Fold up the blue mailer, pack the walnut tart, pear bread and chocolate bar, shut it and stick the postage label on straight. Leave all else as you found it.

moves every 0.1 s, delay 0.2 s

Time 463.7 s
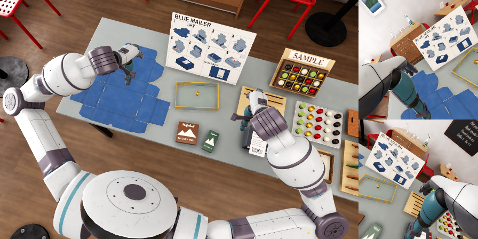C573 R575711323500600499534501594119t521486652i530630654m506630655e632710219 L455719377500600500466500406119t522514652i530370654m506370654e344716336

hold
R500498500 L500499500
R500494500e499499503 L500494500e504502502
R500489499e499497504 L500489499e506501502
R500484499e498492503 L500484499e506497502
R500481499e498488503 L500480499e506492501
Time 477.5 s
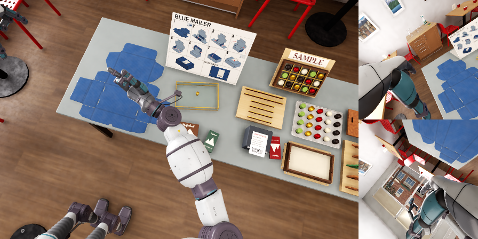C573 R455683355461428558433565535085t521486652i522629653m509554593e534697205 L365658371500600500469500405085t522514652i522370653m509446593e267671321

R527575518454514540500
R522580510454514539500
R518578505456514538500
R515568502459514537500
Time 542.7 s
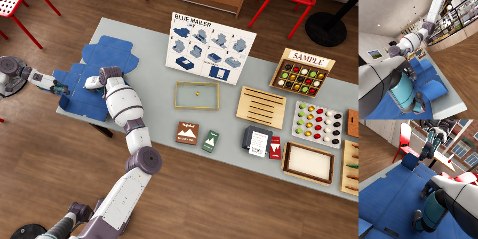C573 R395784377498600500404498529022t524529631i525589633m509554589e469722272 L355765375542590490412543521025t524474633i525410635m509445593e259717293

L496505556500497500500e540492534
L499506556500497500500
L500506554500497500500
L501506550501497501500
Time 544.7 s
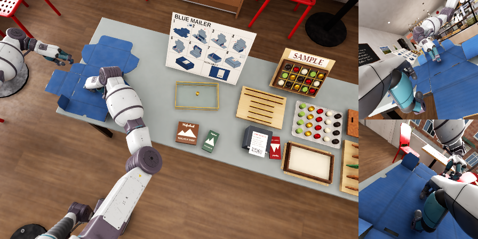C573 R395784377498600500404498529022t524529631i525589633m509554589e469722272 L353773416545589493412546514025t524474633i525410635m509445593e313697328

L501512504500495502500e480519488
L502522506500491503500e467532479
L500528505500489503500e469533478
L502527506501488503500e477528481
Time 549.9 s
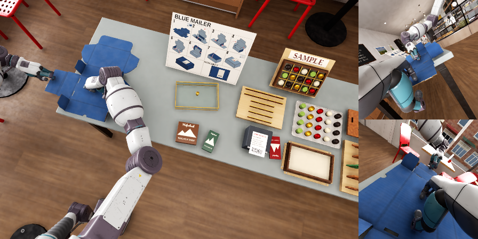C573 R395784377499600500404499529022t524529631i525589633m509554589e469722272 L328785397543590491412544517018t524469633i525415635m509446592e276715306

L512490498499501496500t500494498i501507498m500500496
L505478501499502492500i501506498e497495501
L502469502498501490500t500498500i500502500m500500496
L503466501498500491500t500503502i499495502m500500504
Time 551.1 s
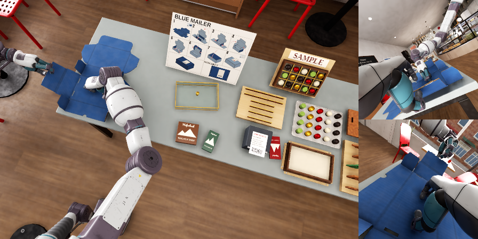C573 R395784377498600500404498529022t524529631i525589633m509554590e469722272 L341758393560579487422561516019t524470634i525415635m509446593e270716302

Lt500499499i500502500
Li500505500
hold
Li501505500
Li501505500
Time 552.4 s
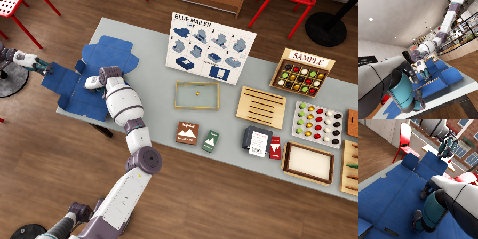C573 R395784377498600500404498529022t524529631i525589633m509554590e469722272 L342758393560579487423561516010t524470633i528432636m509446593e270716302

Lt501493498i501504497m500500497
Lt501488496i501507494m500501496
Lt501486495i502511493m500501496
Li502508495m500500496
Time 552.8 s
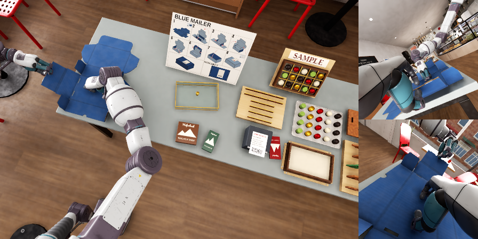C573 R395784377498600500404498529022t524529631i525589633m509554590e469722272 L342758393560579487423561516002t525464632i528436632m509446591e270716302

Lt501489497i502509497m500500496
Lt501489497m500500496
Lt501487496i501511496m500500496
Lt502485495i503512494m500500496
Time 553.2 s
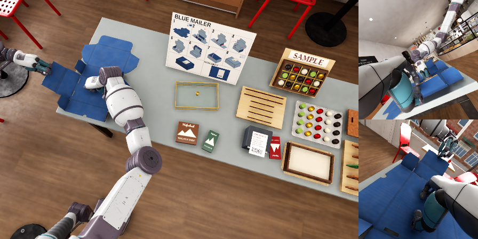C573 R395784377499600500404499529022t524529631i525589633m509554590e469722272 L341758393560579487423561516000t524459631i529440632m509447586e270716302

Li503512493m500500496
Lm500500497
L503502502500500501500t502485493m500499497
L510499501502501508500e492492500
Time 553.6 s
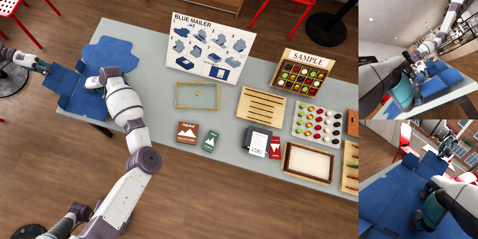C573 R395784377498600500404498529022t524529631i525589633m509554590e469722272 L341758393560579487423561516000t524459633i529440633m509446581e270716302

L517496499503501516500
L519496499504500522500i503512491m500499499
L516501499505500526500
L514506499505501528500
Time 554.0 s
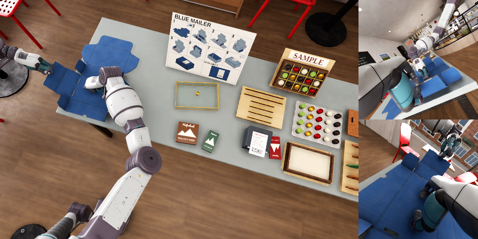C573 R395784377499600500404499529022t524529631i525589633m509554590e469722272 L346757392539592491410540518000t524459633i529440633m509445579e265712302

L513510499505501528500
L512514499505500526500
R501514498 L511517500504500522500e507488512
R501511498 L510520500503500518500
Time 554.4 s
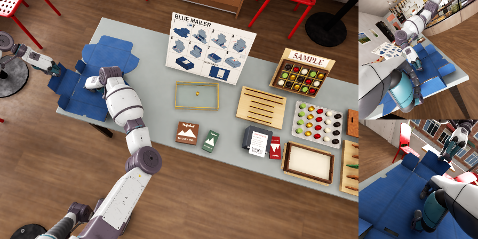C573 R395784377498600500404499529022t524529631i525589633m509554590e469722272 L349761391502600499402502521000t524459633i529440633m509445578e264705306

R503508497 L511520500503500514500
R512508495 L518514497
R523508492 L525506495
R530508490 L529502493499501501500
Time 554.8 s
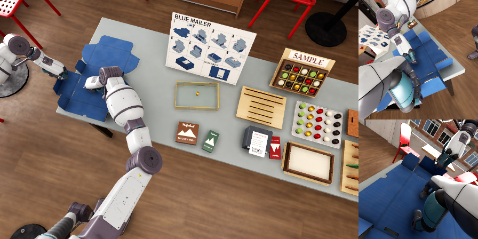C573 R396783377498600500404498529022t524529632i525589633m509554590e470722271 L352767390487599503403486520000t524459633i529440634m509445578e268703309

R532508490t500497501 L530502492
R531508490m500500501 L530502493
R530508491 L529503493
R530508491499501500500e520500487 L529503493
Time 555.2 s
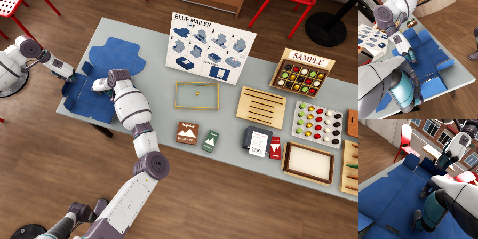C573 R408783373498600500404498529023t525529632i525589633m509554590e478723265 L364767387485599503403485521000t524459633i529440634m509445578e274705311

R530508491t499499501 L528503493
R531508491i500500501m500500499 L529502493500501499500e513502505
R529508491m500500498 L529503492500501500500
R519509493 L522504494500501502500
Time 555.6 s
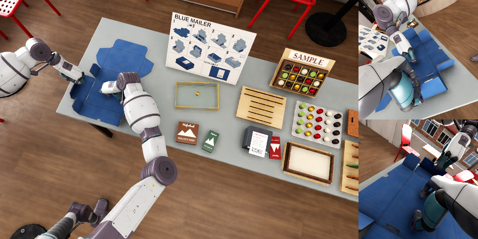C573 R419784370498600500405498530023t524529632i525589633m509554590e486723260 L375767383485599503403485521000t524459633i529440634m509445578e280707313

R508510496 L515508496500500505500
R502511499i499500502 L510509498501500506500
R501512499t500498502 L509509498501501506500
Rm500500501 L507506499500501504500
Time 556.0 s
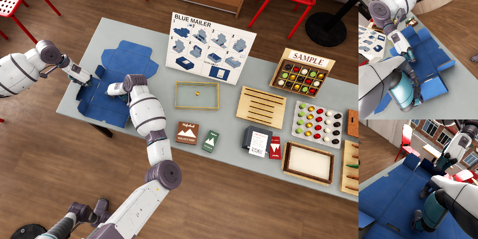C573 R424784368498600500405498530023t524529631i525589633m509554589e488722258 L382768381479598504405479521000t524459633i529440634m509445578e285707315

hold
Rm500500502
hold
Ri499502502 Lt502488496i502510493
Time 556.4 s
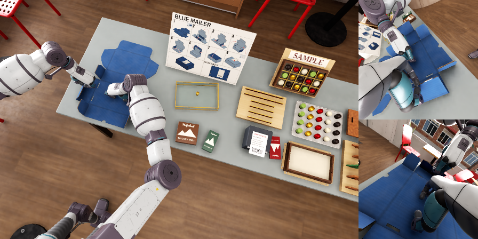C573 R424784368498600500405498530023t524528632i525588633m509554590e488722258 L383769381475597505406474521000t524460633i529440634m509445578e287707316

Rm500500501 L500502502499502497500t501496499i501504498
L499501503499502495500t500501500i500499500
L501503503498502493500
L505505501497501491500t500501500
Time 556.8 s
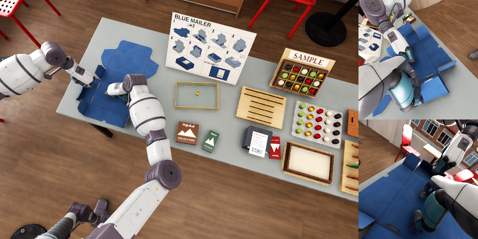C573 R424784368498600500405498530023t524528632i525589633m509554591e488722258 L383769381478597505405477522000t524460633i529439635m509445578e286707316

L507507500497500489500i500499500
L508508500497500488500t500503499i500498500
L508508500497500488500t500507501i499493500m500501504
L508508500497500488500t500509500i497484499m500500507
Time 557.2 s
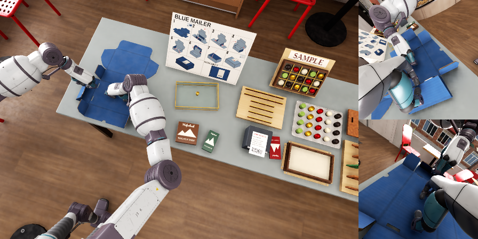C573 R424784368498600500405498530023t524528632i525589633m509554591e488722258 L387771380494600501403494524003t524463633i528435636m509445579e285711313

L506508500497500488500t500512500i497481499m500500507
L504508500497500488500t501513499i498484499m500500508
L503507501498500490500t498515505i499489500m500500507
L503504501498499492500t498513508i499493500m500501506
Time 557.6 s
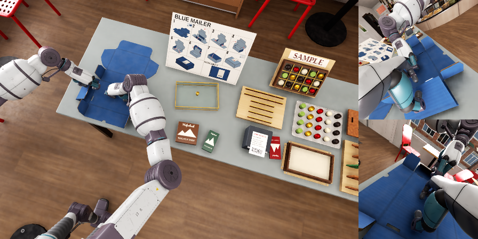C573 R424784368498600500405498530023t524528632i525589633m509554591e488722258 L390773379511599497404511524027t524478632i525415635m509445588e285716310

L502492501498499493500
L501481501498500495500t500504504e493495501
L499471503499501498500t502501502
L498466503500502501500t503499501
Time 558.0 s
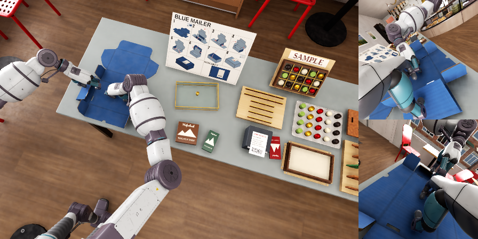C573 R424784368498600500405498530023t524528632i525589633m509554591e488722258 L391769379519598495405519523040t522488640i525410635m509446592e283718308

L498464503500503502500t501497500
L498467499501503502500t499495500
L493476485504502500500t497494499
L486488468506502498500t499494498
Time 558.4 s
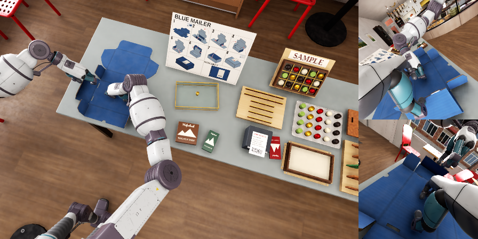C573 R424784368498600500405498530023t524528632i525589633m509554591e488722258 L390754379517599496405517527038t524486641i525410635m509446592e281712311

L482498459508502497500t501495497e454500472
L482502458509502497500t502496496
L484508459508502497500t501497496
L486515461508502497500t501497495
